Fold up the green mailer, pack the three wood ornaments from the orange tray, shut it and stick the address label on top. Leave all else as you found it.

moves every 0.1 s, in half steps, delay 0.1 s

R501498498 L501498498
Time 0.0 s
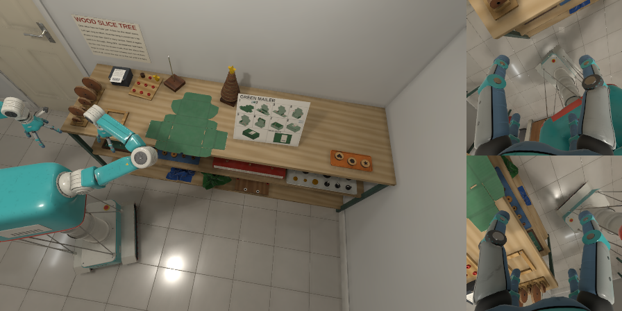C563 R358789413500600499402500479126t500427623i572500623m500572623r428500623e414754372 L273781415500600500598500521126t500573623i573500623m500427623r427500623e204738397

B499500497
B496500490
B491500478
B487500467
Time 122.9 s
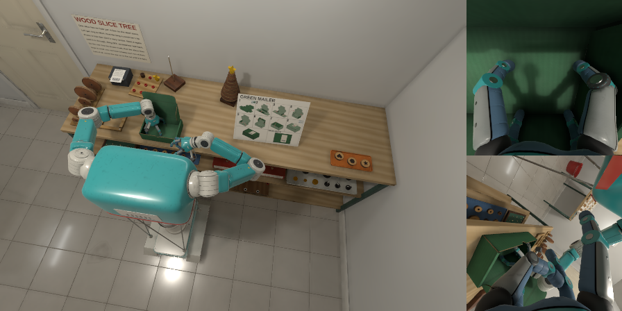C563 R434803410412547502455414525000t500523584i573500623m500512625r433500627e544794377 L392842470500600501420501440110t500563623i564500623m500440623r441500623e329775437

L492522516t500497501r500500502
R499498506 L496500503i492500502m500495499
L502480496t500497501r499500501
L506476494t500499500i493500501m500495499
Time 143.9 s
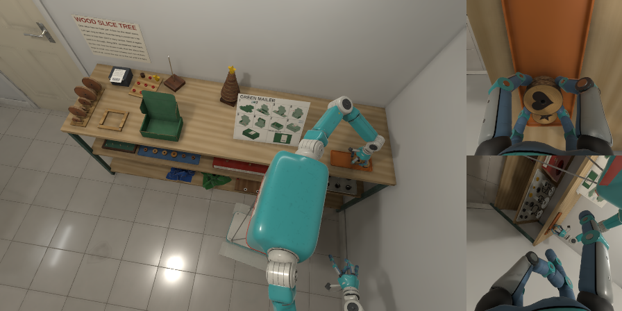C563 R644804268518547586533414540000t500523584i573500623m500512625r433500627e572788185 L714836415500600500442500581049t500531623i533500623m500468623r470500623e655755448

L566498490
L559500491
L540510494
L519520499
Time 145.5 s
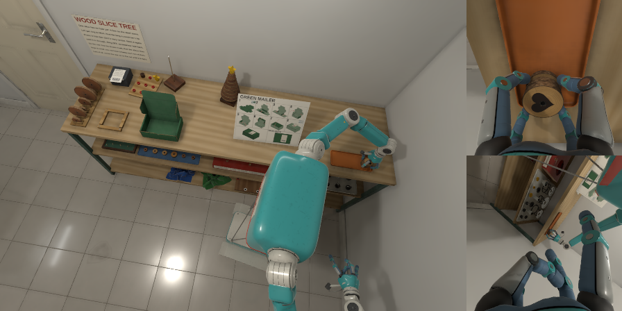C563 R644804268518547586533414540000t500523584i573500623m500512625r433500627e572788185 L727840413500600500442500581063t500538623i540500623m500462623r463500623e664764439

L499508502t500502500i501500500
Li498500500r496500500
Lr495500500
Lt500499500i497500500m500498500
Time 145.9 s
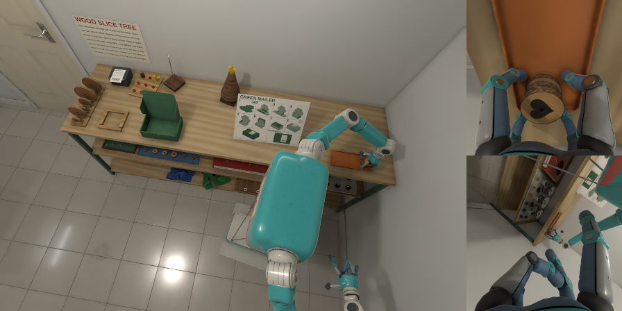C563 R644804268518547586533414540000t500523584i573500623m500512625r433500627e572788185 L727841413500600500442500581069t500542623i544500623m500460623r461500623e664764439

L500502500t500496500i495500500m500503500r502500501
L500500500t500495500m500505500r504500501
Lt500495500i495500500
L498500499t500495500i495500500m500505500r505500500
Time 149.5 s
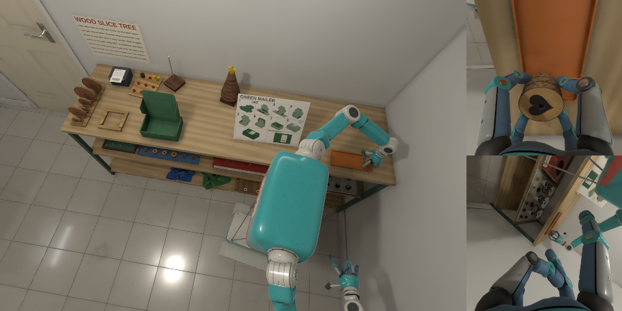C563 R644804268518547586533414540000t500523584i573500623m500512625r433500627e573789185 L723829408500600500442500581048t500532623i538500623m500470622r475500623e662756442

L453448443
L449456439500502500500
L443466433
L439474427500502500500
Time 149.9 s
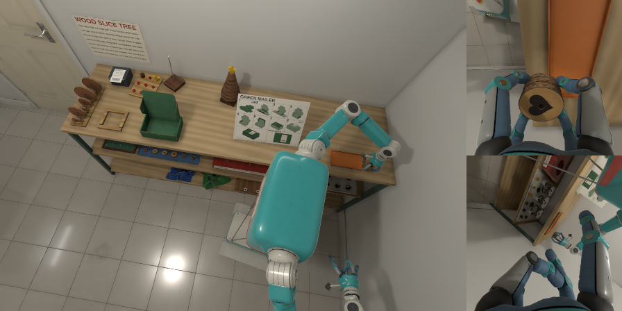C563 R644804268518547586533414540000t500523584i573500623m500512625r433500627e573789185 L712820394500600500443500582048t500532623i538500623m500470622r475500623e660752443

L437478426
L436480425499504502500e514498487
L435480422e522496480
L437480423500502500500r519500492e526502473
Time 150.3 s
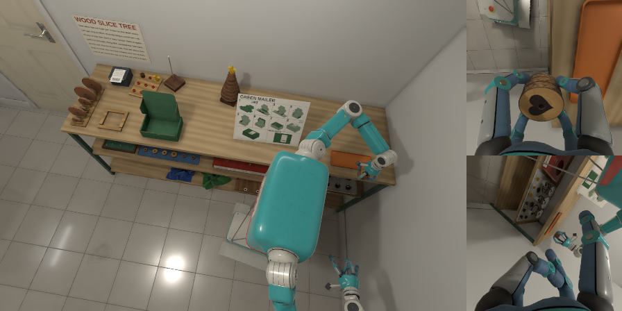C563 R644804268518547586533414540000t500523584i573500623m500512625r433500627e573789185 L700816379500600500444500583048t500532623i538500623m500470622r475500623e664751440

L435478422500502500500
L437476423498504499500
L435480422
L437480423499502502500
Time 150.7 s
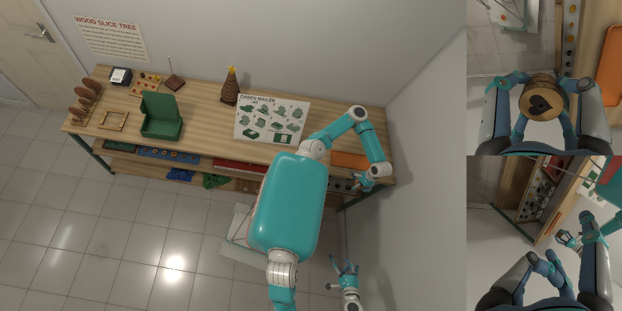C563 R644804268518547586533414540000t500523584i573500623m500512625r433500627e573789185 L686812362501600500446500584048t500532623i538500623m500470622r475500623e671753431

L437480423499502502500
L437480423500502500500
L437478423500504500500
L440480430
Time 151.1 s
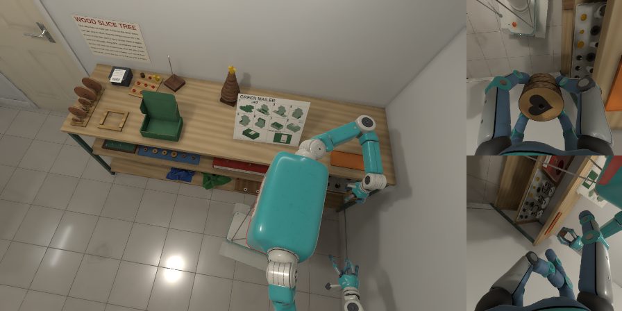C563 R644804268518547586533414540000t500523584i573500623m500512625r433500627e573789185 L672808345500600500447500585048t500532623i538500623m500470622r475500623e680756415

L462486457
L485494485
hold
hold
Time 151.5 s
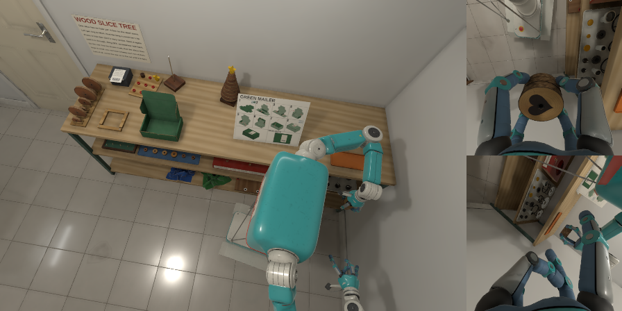C563 R644804268518547586533414540000t500523584i573500623m500512625r433500627e573789185 L665806337500600500448500586048t500532623i538500623m500470622r475500623e682756407

hold
B497500501
B493499504
L496496503 B488500506
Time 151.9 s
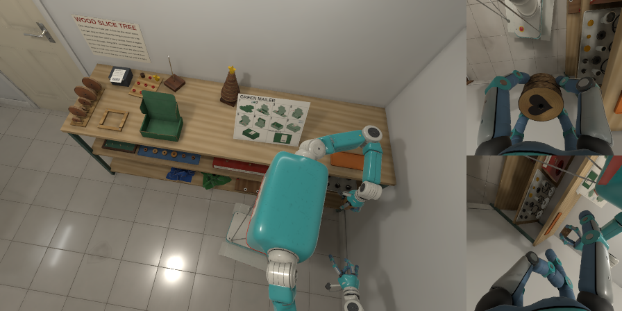C563 R643804269517547587533414540000t500523584i573500623m500512625r433500627e572789185 L664807338500600500448500585048t500532623i538500623m500470622r475500623e680756409

B482500507
B477500509
B472501511
Lm501518494 B467501513
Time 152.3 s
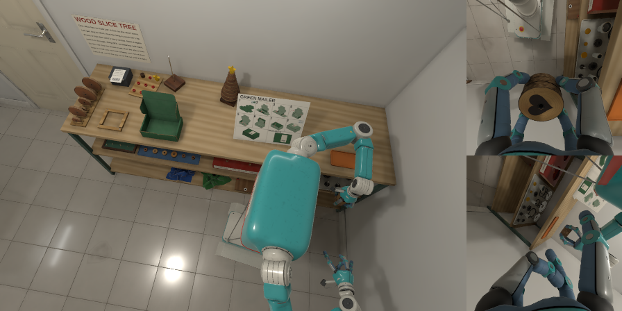C563 R635804274514547587531414541000t500523584i573500623m500512625r433500627e567789188 L654807344500600500445500583048t500532623i538500623m500470622r475500623e667756415

Lm501518494r519500493 B463502518
Lm501518494 B458502523
Lm501518494 B453502529
L496496503m501518493 B450502533
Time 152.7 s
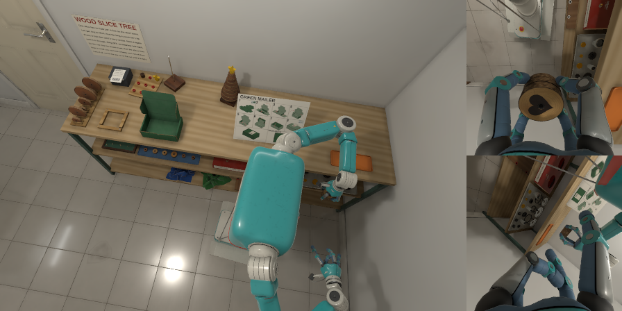C563 R618804282510547588529414543000t500523584i573500623m500512625r433500627e556789192 L633806353500600500440500580048t500532623i538500623m500470622r475500623e645756424

Lm501518493 B446502536
R499498502 Lm501518493 B442502540
Li478501493m501518493 B438502544
Lm501518493 B436502548
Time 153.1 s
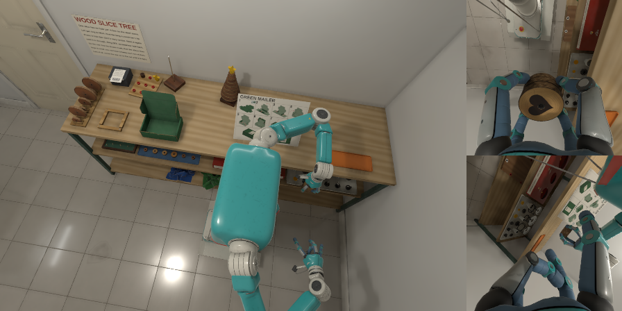C563 R596804292503547588526414545000t500523584i573500623m500512625r433500627e542789197 L605806364500600500435500576048t500532623i538500623m500470622r474500623e614756435

Lm502518493 B434502553
R500496500 Li478501494m502518494 B432501558
Li478501494m502518494r519501492 B429500560
Li478501494m502518494r519501492 B428500560
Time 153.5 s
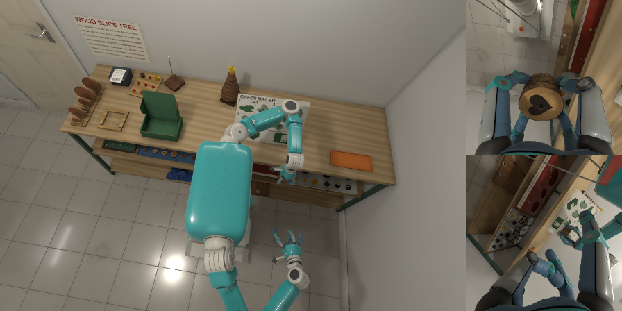C563 R573804301495547588521414547000t500523584i573500623m500512625r433500627e526789203 L576806374500600500428500569048t500532623i538500623m500470622r474500623e574756446

Li478501494m502518494r519501492 B427500560
Li478501494m502518494r519501492 B426500561
Li478501494m502518494r519501492 B426500561
Lm502518493r519501492 B426500560
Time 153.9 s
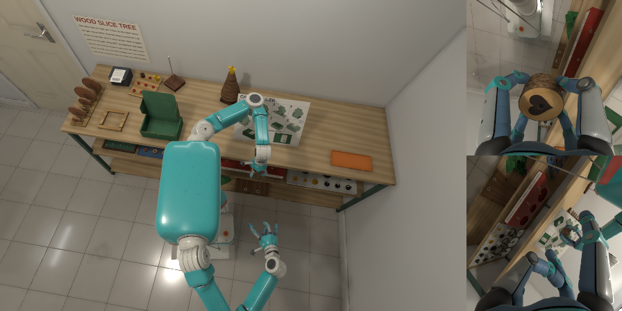C563 R544804310485547587516414549000t500523584i573500623m500512625r433500627e509789207 L539806382500600500421500561048t500532623i538500623m500470622r474500623e529756454

L500498500m502518493r519501492 B426500561
Lm502518493r519501492 B427499561
Li478501494m502518494r519501492 B429499561
Li478501494m502518494r519501492 B431499558
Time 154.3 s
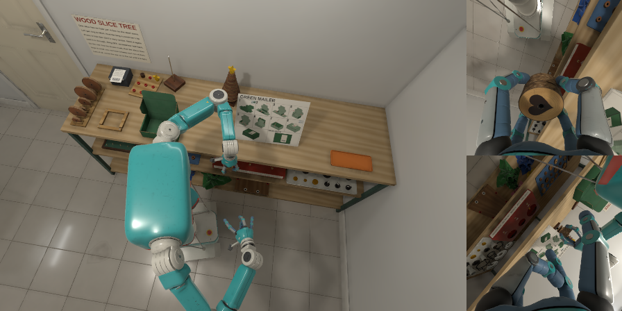C563 R515804316475547585510414550000t500523584i573500623m500512625r433500627e492789209 L502806387500600500414500551048t500532623i538500623m500470622r474500623e483756457

Lm502518493r519501492 B433499557
Lm502518493r519501492 B435499556
Lm502518493r519501492 B437499554
Lm502518493r519501492 B440499553
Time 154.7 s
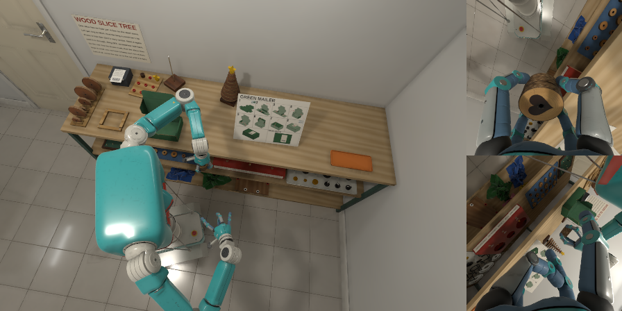C563 R485804318466547581504414551000t500523584i573500623m500512625r433500627e476789209 L464806387500600500409500541048t500532623i538500623m500470622r474500623e442756455

Lm502518493r519501492 B444500551
Li478501494m502518494r519501493 B448500549
Li478501494m502518494r519501493 B451499549
Li478501493m502518493r519501492 B455500546
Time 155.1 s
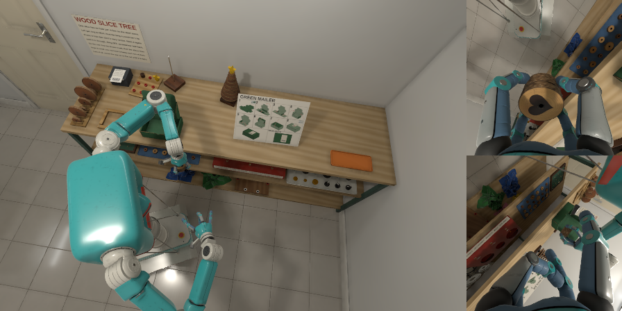C563 R467804318460547579501414551000t500523584i573500623m500512625r433500627e464789208 L440806385500600500406500534048t500532623i538500623m500470622r474500624e409756450

Li478501494m502518494r519501492 B460500542
Li478501494m502518494r519501492 B465500542
Li478501494m502518494r519501492 B470501539
Li478501494m502518494r519501492 B474501536
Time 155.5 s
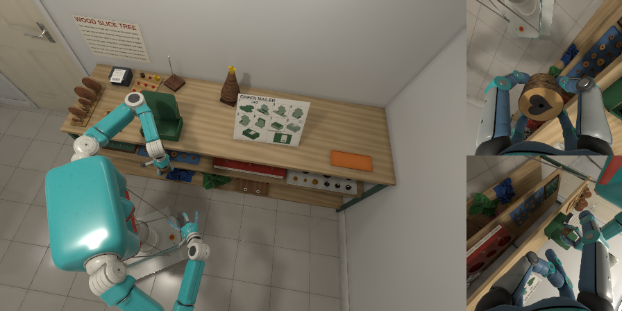C563 R451804316456547576498414552000t500523584i573500623m500512625r433500627e454789207 L421806382500600500404500529048t500532623i538500623m500470623r474500624e387756446

Li478501494m502518494r519501492 B479501535
Li478501494m502518494r519501492 B484502531
R500498500 Li478501494m502518493r519501492 B490502524
Li478501494m502518493r519501492 B495503519
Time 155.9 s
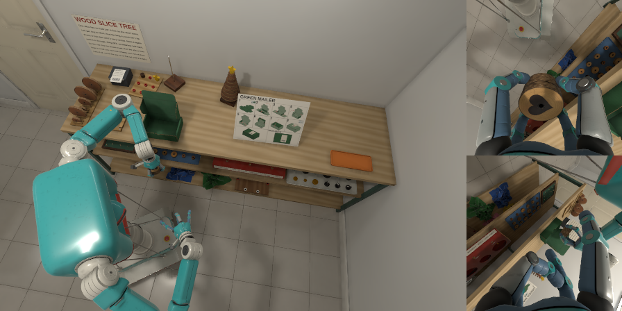C563 R445804317452547574495414551000t500523584i573500623m500512625r433500627e453789208 L412806381500600500403500525048t500532623i538500623m500470623r474500624e374756443

R501498498 L503498499i478501494m502518493r519501492
R499498497 Li478501494m502518494r519501492
Li478501494m502518494r519501492
Li478501494m502518494r519501492
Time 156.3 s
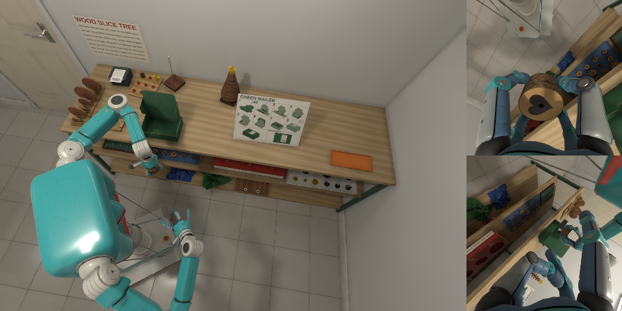C563 R445804318451547573494414551000t500523584i573500623m500512625r433500627e454789209 L410806382500600500403500523048t500532623i538500623m500470623r474500624e371756443

Li478501494m502518493r519501492
Li478501494m502518493r519501492
Li478501494m502518493r519501492
Li478501494m502518494r519501492
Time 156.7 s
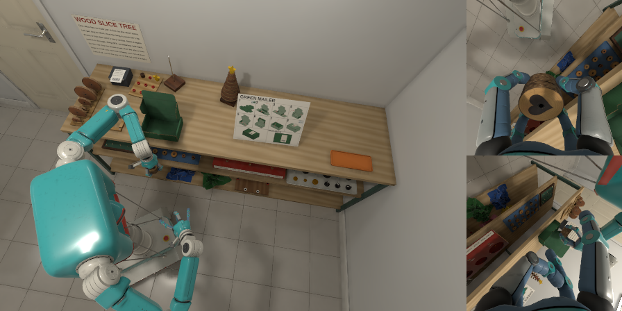C563 R445804318451547573494414551000t500523584i573500623m500512625r433500627e454789209 L410806382500600500403500523048t500532623i538500623m500470622r474500624e371756443

Li478501494m502518494r519501492
Li478501494m502518494r519501492 B500500500
Li478501494m502518493r519501492 B501500503
Li478501494m502518493r519501492 B504500509
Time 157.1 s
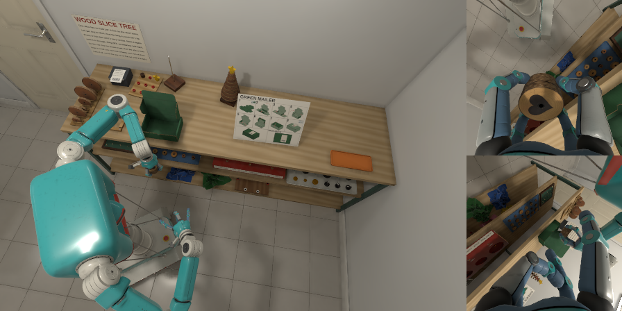C563 R444804318450547573494414551000t500523584i573500623m500512625r433500627e455789209 L410806382500600500403500522048t500532623i538500623m500470623r474500624e370756443

Li478501494m502518493r519501492 B508500518
Li478501494m502518494r519501492 B511501526
L499498502i478501494m502518494r519501492 B513502533
Li478501494m502518494r519501492 B516503539
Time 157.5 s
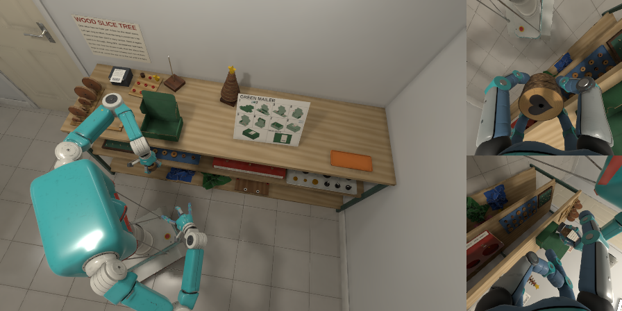C563 R447804327444547568489414550000t500523584i573500623m500512625r433500627e467789220 L406806388500600500401500513048t500532623i538500623m500470623r474500624e362756445

R499498502 Li478501494m502518493r519501492 B519504545
Li478501494m502518493r519501492 B521506549
Li478501494m502518493r519501492 B523507553
Li478502494m502518493r519502492 B525509554
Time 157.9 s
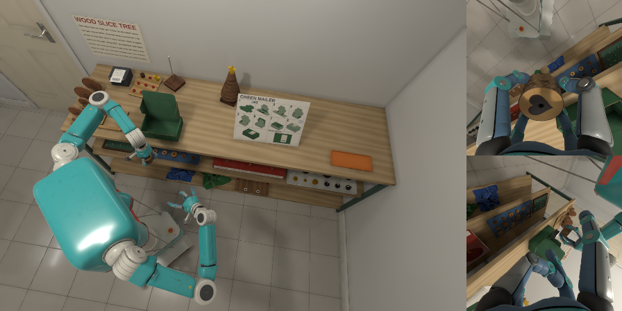C563 R450804352430547554479414547000t500523584i573500623m500512625r433500627e491789247 L397806401500600500400500491048t500532623i538500623m500470622r474500624e343756447

Li478502494m502518494r519502492 B526511555
L499498502i478502494m502518494r519502492 B527512557
R500498500 Li478502494m502518493r519502492 B527514558
Li478502494m502518493r519502492 B527517559
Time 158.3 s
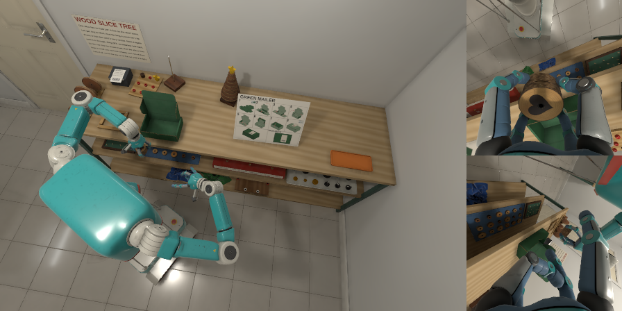C563 R448804378420547537468414541000t500523584i573500623m500512625r433500627e512789285 L385806414500600500405500468048t500532623i538500623m500470623r474500624e322756446

R499498502 Li478502494m502518493r519502492 B527519559
Li478502494m502518493r519502492 B526521557
Li478502494m502518494r519502492 B524523553
Li478502494m502518494r519502492 B522525549
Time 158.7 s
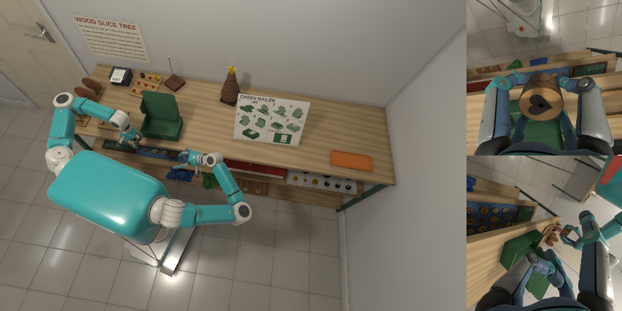C563 R441804403413547517460414532000t500523584i573500623m500512625r433500627e525789329 L372806424500600500415500447048t500532623i538500623m500470623r474500624e303756440

Li478502494m502518493r519502492 B520528543
Li478502494m503518493r519502492 B518530537
Li478502494m503518493r519502492 B515531530
Li478502494m503518493r519502492 B512533521
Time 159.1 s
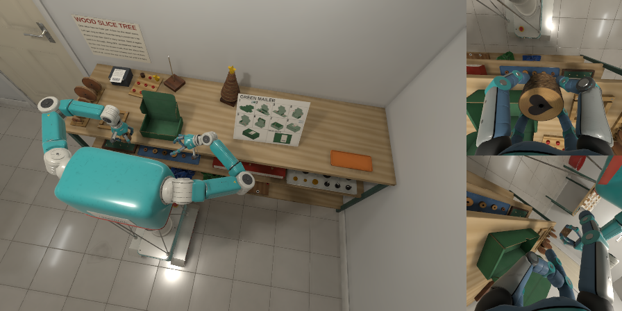C563 R434804420412547504455414526000t500523584i573500623m500512625r433500627e527789363 L362806429500600500424500435048t500532623i538500623m500470622r474500624e289756433

Li478502494m503518493r519502492 B509535513
Li478502494m503518493r519502492 B506536504
R500496496 Li478502494m503518493r519502492 B503537495
Li478502494m503518493r519502492
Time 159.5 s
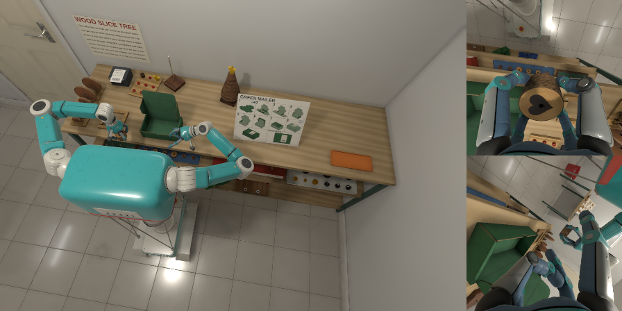C563 R430804426412547498454414523000t500523584i573500623m500512625r433500627e527789375 L358807432500600500428500431048t500532623i538500623m500470622r474500624e285756431

Li478502494m503518493r519502492
Li478502494m503518493r519502492
Li478502494m503518493r519502492
Lt500487495i478502494m503518493r519502492
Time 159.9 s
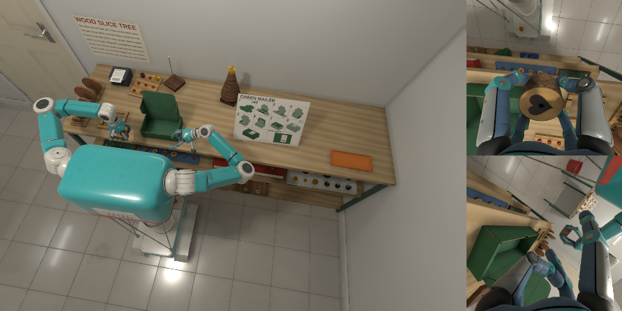C563 R431804425412547500454414524000t500523584i573500623m500512625r433500627e527789372 L359807432500600500427500432048t500532623i538500623m500470622r474500624e287756433

Li478502494m503518493r519502492
Li478502494m503518493r519502492
Li478502494m503518493r519502492
Lt500487496i478502494m503518493r519502492
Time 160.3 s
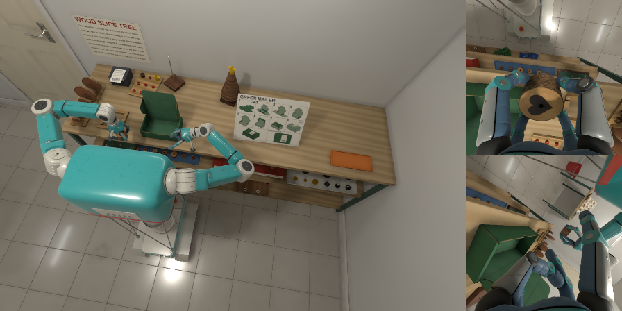C563 R431804425412547499454414524000t500523584i573500623m500512625r433500627e527789373 L358806431500600500427500431048t500532622i538500623m500470622r474500623e286756432

Li478502494m503518493r519502492
L504498500i478502494m503518493r519502492 B500500500
L537504515500498500500i478502494m503518493r519502492
L573512534500494500500i478502494m503518493r519502492
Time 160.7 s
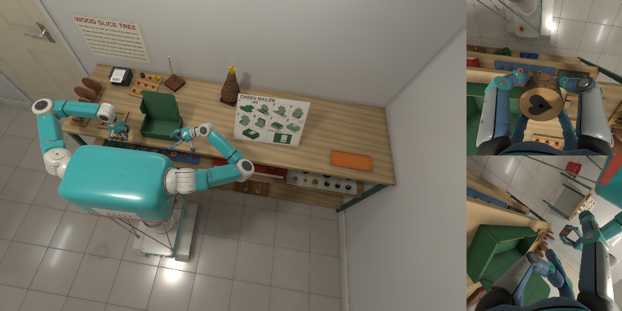C563 R430804424412547499454414523000t500523584i573500623m500512625r433500627e527789373 L361807432500600500428500430048t500532622i538500623m500470622r474500623e289757433

L595514543500494500500i478502494m503518493r519502492
R503498499 L598516545500494500500i478502494m503518493r519502492
L595516543501494498500i478502494m503518494r519502493
L594516545501496498500i478502494m503518494r519502493
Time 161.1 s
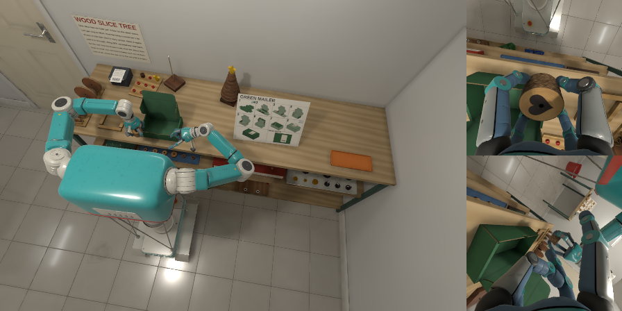C563 R431804425412547499454414524000t500523584i573500623m500512625r433500627e527789373 L382811443500600500431500427048t500532622i538500623m500470622r474500623e310761440

L586520552500496500500i478502494m503518493r519502492
L576524558i478502494m503518493r519502492
L563528565501498498500i478502494m503518493r519502492
L550528567i478502494m503518493r519502492
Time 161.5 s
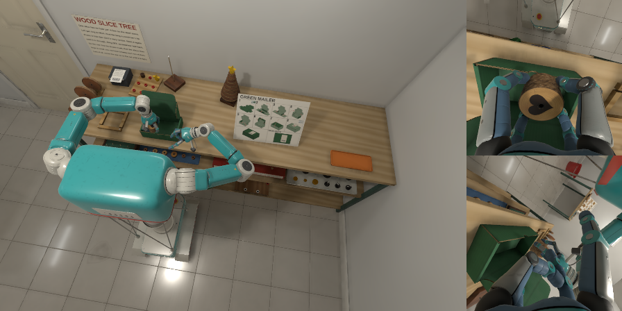C563 R431804425412547499454414524000t500523584i573500623m500512625r433500627e527789373 L399817455500600499433499426048t500532622i538500623m500470622r475500624e328763441

R498498499 L528518546i478502494m503518493r519502492
L509504516i478502494m503518493r519502492
Li478502494m503518493r519502492
Li478502494m503518493r519502492
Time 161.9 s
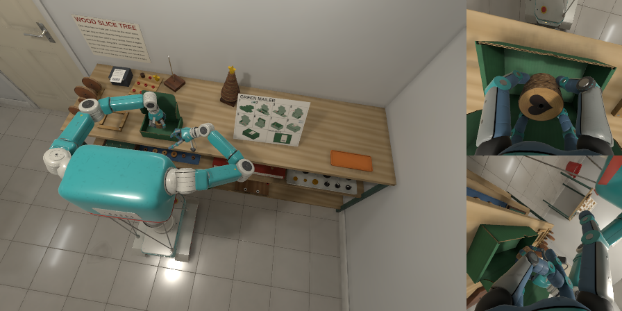C563 R431804425412547499454414524000t500523584i573500623m500512625r433500627e527789373 L403820462500600500433500426048t500532622i538500623m500470622r475500624e334764440

Li478502494m503518493r519502492
Li478502494m503518493r518502492
Li478502494m503518493r518502492
L498496499i478502494m503518493r518502492
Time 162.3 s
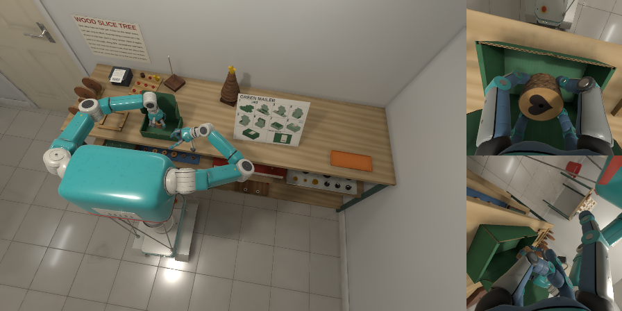C563 R431804425412547499454414524000t500523584i573500623m500512625r433500627e527789373 L403820462500600500433500426048t500532622i538500623m500470622r475500623e334764440

Li478502494m503517494r518502493
Li478502494m503517494r518502493
Li478502494m503518494r518502493
Li478502494m503518494r518502493
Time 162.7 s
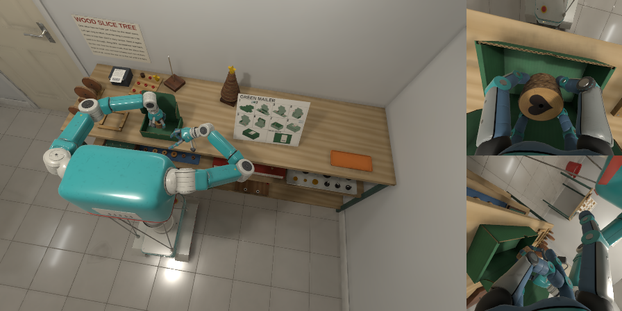C563 R431804425412547499454414524000t500523584i573500623m500512625r433500627e527789373 L403820462500600500433500426048t500532622i538500623m500470623r475500623e334764440

L499510502i478502494m503518494r518502493
L498538508i478502494m503518493r518502492
L498558512i478502494m503518493r518502492
L497564514i478502494m503518493r518502492
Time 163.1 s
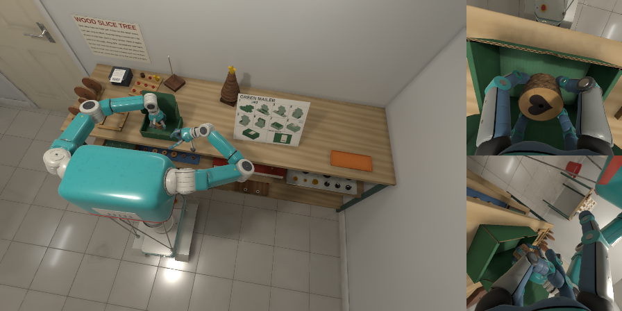C563 R431804425412547499454414524000t500523584i573500623m500512625r433500627e527789373 L402827464500600500433500426048t500532622i538500623m500470623r475500623e334768439

L499560511i478502494m503518494r518502493
L499546506i478502494m503517494r518502493
L499534502i478502494m503517494r518502493
L500530500i478502494m503518494r518502493e505510496
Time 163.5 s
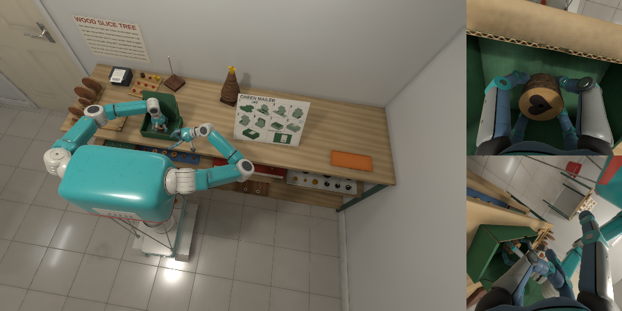C563 R431804425412547499454414524000t500523584i573500623m500512625r433500627e527789373 L402839466500600500433500426048t500532622i538500623m500470623r475500623e336774437

L501522498i478502494m503518494r518502493
L501508498i478502494m503518494r518502493
Li478502494m503518494r518502493
Li478502494m503518493r518502493
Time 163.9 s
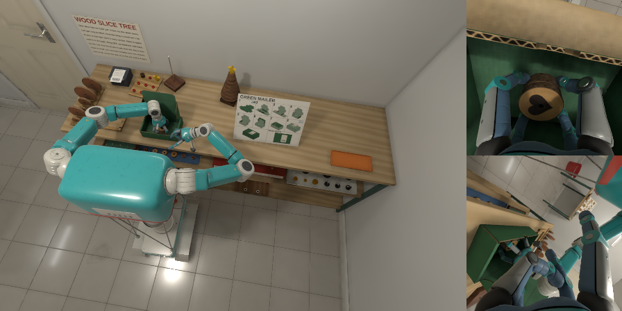C563 R431804425412547499454414524000t500523584i573500623m500512625r433500627e527789373 L402842466500600500433500426048t500532622i538500623m500470623r475500623e337775437

Li478502494m503518493r518502493
R504496505498502504500t500483523i464500500m500517499r520500502 Lt500493498i488501498m502510497r510501497
R517494516491508509500t500455537m500525498r530500496 L498502499t500499500i499500500m500501500r501500500
R527494526487512511500t500448533r525500495 Lt500501500i501500500m500499500r499500500
